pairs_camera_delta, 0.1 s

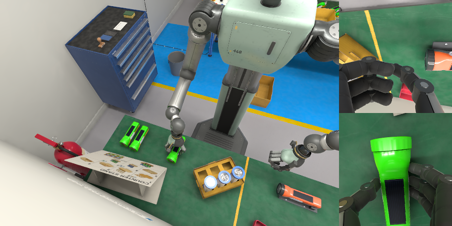R 36 228 1081, -3 70 72, -90 -34 29, 41, tips 0 -31 145, 23 28 147, 0 28 147, -23 28 147. L 530 270 881, -23 63 74, 83 52 -19, 0, tips 0 1 145, 23 -11 109, 0 -11 108, -23 -10 108. Base. Camera 1872, -8 -54 -84

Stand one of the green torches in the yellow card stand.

R: position x=+0 y=+0 z=+0 grip=-17 thumb thumb_x=+0 thumb_y=+23 thumb_z=-7 index index_x=+0 index_y=-11 index_z=-2 middle middle_x=+0 middle_y=-11 middle_z=-2 ring ring_x=+0 ring_y=-11 ring_z=-3 | L: position x=+0 y=+0 z=+0 grip=+1 thumb thumb_x=+0 thumb_y=+0 thumb_z=+0 index index_x=+0 index_y=+0 index_z=+0 ring ring_x=+0 ring_y=+0 ring_z=+0 | base forward=+0 left=+0 turn_left=+0.0
